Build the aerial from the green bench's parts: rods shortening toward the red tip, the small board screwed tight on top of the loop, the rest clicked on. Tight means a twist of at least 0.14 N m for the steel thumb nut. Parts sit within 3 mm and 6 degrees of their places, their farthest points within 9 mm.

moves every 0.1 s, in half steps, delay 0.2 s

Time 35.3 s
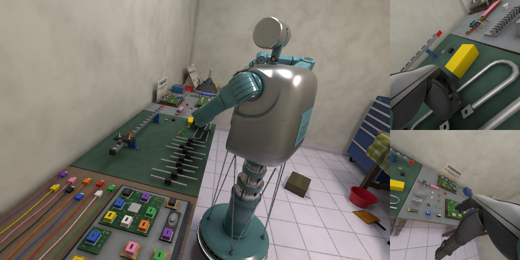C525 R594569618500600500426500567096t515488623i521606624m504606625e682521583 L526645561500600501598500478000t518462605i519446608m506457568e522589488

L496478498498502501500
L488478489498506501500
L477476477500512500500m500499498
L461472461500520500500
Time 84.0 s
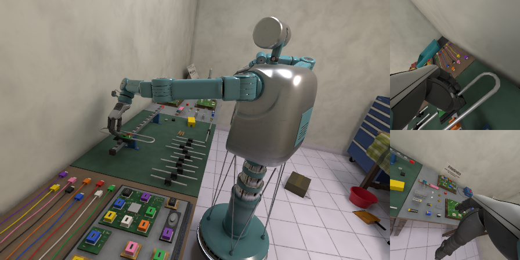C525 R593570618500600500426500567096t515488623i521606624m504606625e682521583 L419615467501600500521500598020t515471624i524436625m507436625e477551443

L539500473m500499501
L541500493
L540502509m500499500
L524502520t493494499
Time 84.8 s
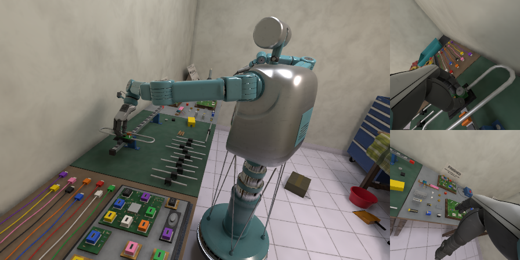C525 R593569617500600500426500567096t515488623i521606624m504606625e682521583 L426615467500600500520500598022t514470624i524431626m506434626e477551438

L458502500t501501500i500504499m500507498
L475502481i500501500m500509498
L503500462e497490458
L527500459i500499500m500501500
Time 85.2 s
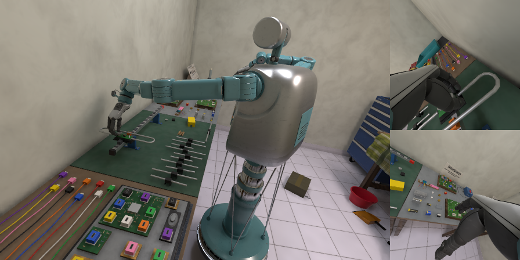C525 R593569618500600500426500567096t515488623i521606624m504606625e682521583 L419615468501600500521500598020t515470624i524437625m506434625e477552444

L539500473m500499500
L540500494
L540500509
L531500510t493494499
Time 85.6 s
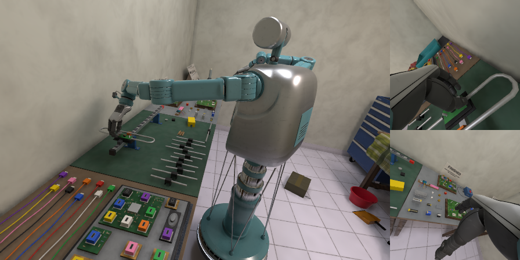C525 R593569618500600500426500567096t515488623i521606624m504606625e682521583 L425615462499600501521499598025t523476625i524436625m506436625e477550433

Lt493493498
L501502504t498498499
L500502503
Lt502501501
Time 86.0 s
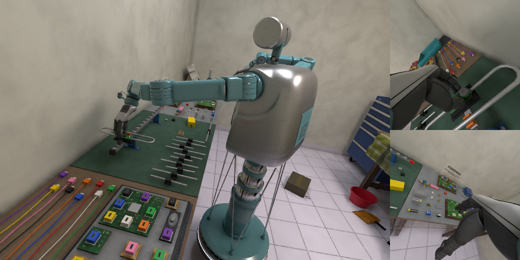C525 R594569618500600500426500567096t515488623i521606624m504606625e682521583 L429615463500600500521500598019t514470624i524436625m506436625e477550432

L500500503
L490500521
L479502536
L468500535
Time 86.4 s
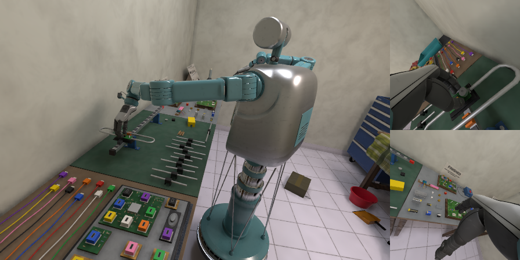C525 R594569617500600500426500567096t515488623i521606624m504606625e682521583 L428615465500600500521500598020t515471625i524435626m506436625e477551434

L460500523500502500500i499506499
L457500508i499506499
L464502491i500502500m501510498
L489502471m500509498
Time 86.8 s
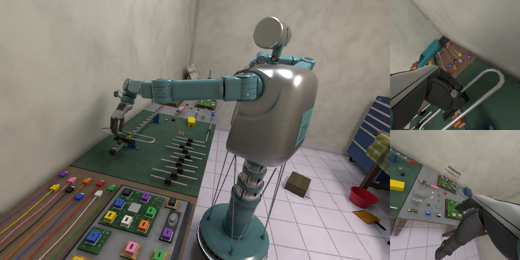C525 R594569617500600500426500567096t515488623i521606624m504606625e682521583 L421615468501600499521500598023t515471625i524436625m506430627e477551444

L515500458i500499500m500502500
L534498464m500499500e499490435
L541500481e501490448
L540502501t495499499
